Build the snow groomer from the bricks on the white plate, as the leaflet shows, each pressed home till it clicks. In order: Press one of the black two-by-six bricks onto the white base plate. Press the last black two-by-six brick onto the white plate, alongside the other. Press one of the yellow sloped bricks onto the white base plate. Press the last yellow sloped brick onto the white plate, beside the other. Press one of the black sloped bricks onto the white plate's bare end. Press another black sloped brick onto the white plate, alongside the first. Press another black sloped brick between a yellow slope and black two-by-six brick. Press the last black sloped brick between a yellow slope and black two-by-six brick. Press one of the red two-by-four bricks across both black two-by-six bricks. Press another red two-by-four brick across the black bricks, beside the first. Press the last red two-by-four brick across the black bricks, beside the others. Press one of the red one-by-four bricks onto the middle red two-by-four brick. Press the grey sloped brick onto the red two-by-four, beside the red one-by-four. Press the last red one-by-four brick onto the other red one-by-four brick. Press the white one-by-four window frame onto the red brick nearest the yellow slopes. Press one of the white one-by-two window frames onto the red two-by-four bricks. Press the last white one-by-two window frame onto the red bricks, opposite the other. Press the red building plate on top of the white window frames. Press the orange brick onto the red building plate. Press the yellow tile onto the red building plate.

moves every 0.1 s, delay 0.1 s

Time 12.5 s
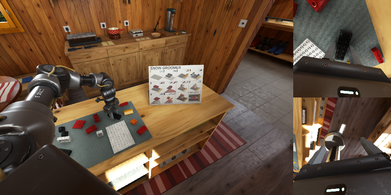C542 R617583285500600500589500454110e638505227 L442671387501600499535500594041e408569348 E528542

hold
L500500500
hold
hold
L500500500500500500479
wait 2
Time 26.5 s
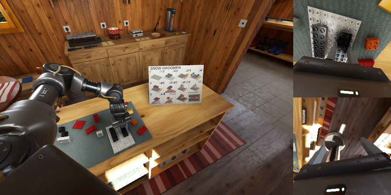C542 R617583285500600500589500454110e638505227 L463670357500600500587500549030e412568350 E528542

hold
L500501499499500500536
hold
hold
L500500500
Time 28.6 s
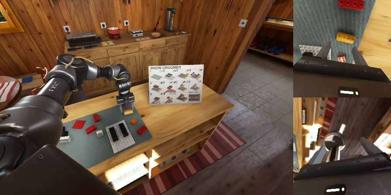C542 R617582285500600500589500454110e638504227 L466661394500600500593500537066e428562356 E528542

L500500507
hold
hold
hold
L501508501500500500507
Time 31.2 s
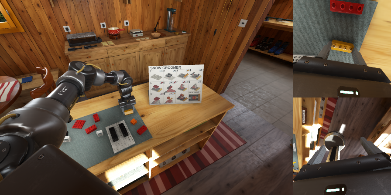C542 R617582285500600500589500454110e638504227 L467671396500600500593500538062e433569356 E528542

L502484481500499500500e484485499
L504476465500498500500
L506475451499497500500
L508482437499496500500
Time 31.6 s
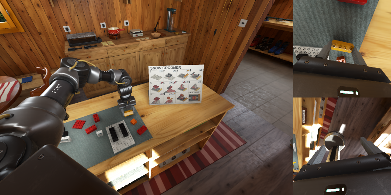C542 R617583285500600500589500454110e638505227 L468664385500600501592500540062e425564355 E528542

L509492428499496500500
L510499422499495500500e489502497
L510501421499495500500
L509500428499496500500
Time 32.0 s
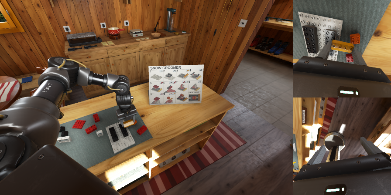C542 R617582285500600500589500454110e638504227 L473661353500600501589500546062e419563353 E528542

L508500439499497500500
L506502454499497500500
L504504469
L502504484
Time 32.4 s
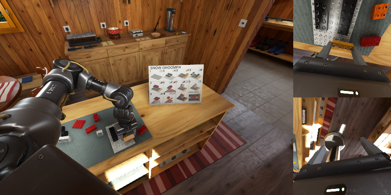C542 R617582285500600500589500454110e638504227 L475662338500600500587500549062e422566354 E528542

L501502493
hold
hold
hold
hold
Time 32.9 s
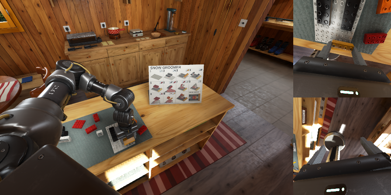C542 R617582285500600500589500454110e638504227 L475662336500600500587500549062e423567354 E528542

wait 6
L500506500
L499511500
L499514500
L499512500
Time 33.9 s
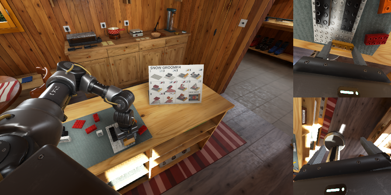C542 R617582285500600500589500454110e638504227 L475666336500600500587500549062e423569354 E528542

L500509500
L500507500
L500508500
L500510500
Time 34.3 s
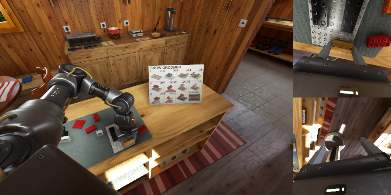C542 R617582285500600500589500454110e638504227 L475668337500600500587500549062e424571354 E528542

L500512500
L500514500
hold
L500511500
L500506500
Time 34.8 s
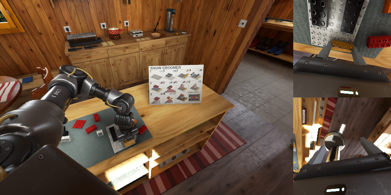C542 R617582285500600500589500454110e638504228 L475669337500600500587500549062e424572354 E528542

L500502500
L500501500
hold
hold
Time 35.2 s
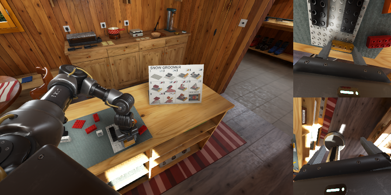C542 R617582285500600500589500454110e638504227 L475669337500600500587500549062e424572354 E528542

L500501499500500500510
L500501499500500500509
hold
hold
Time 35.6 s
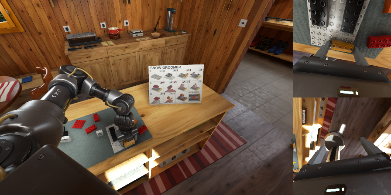C542 R617582285500600500589500454110e638504227 L475669336500600500587500549071e424572353 E528542

L500498500
L500491500
L499484500500499500500e498485502
L493478498500497500500
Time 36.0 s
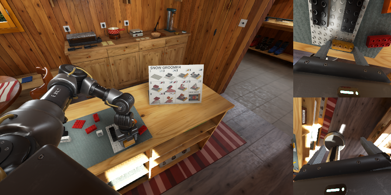C542 R617582285500600500589500454110e638504227 L475667336500600500587500549071e423570354 E528542

L483478494500494500500
L469485488499489500500
L456493484499484500500
L443499480500479501500
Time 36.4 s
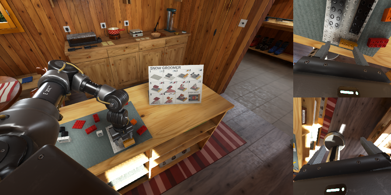C542 R617583285500600500589500454110e638505227 L465661333501600500580500560071e412566351 E528542

L434501477500475501500
L430501475500473500500
L429500474500473500500
L429500474500474500500
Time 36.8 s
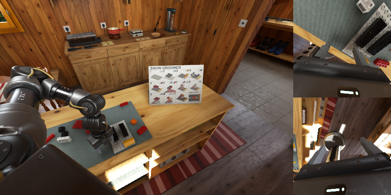C542 R617583285500600500589500454110e638505227 L439661323500600500555500583071e385566334 E528542

L429500474500474500500
L429500475500473500500
L429500474500473500500e445481406
L430500474500473500500e458482404
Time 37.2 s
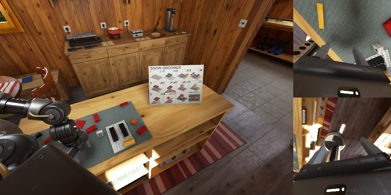C542 R617583285500600500589500454110e638505227 L413661313500600500523500597071e361560303 E528542

L429500474500473500500e467484404
L429499475500473500500e479485411
L431499475500474500500e489486421
L437500477500476500500e496486435
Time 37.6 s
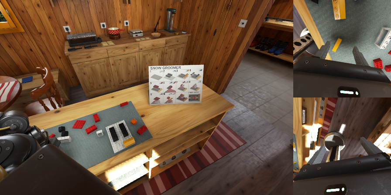C542 R617583285500600500589500454110e638505227 L386661303501600500488500599071e352554268 E528542

L445500480500479501500e500490452
L459500486500485501500
L472500490500490501500
L486500495500495500500
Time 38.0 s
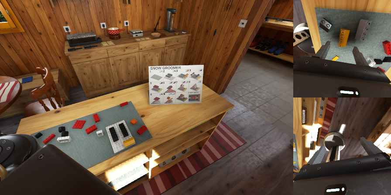C542 R617583285500600500589500454110e638505227 L369661297500600500466500594071e352551254 E528542

hold
hold
hold
L500504501500499500470
L499509501
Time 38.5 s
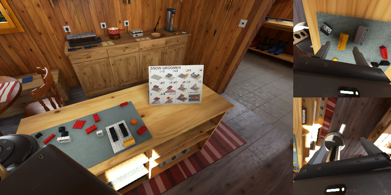C542 R617583285500600500589500454110e638505227 L368661296500600500465500594071e352551253 E528542

L498512501
L498512501
L499513501
L500515501
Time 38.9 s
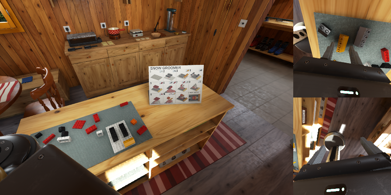C542 R617583285500600500589500454110e638505227 L367665297500600500464500593041e352553255 E528542

L500516499
L499514499
L500509500
L500505500
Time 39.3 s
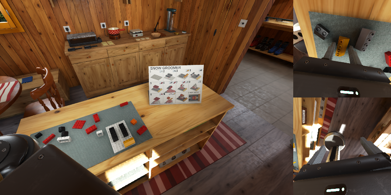C542 R617583285500600500589500454110e638505227 L367671297500600500464500593041e352557257 E528542

hold
hold
L500500500500499500500
Le500503497
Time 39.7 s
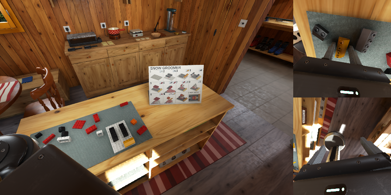C542 R617583285500600500589500454110e638505227 L367672297500600500464500593041e352557257 E528542

L500500500
hold
hold
L500500500500500500479
hold
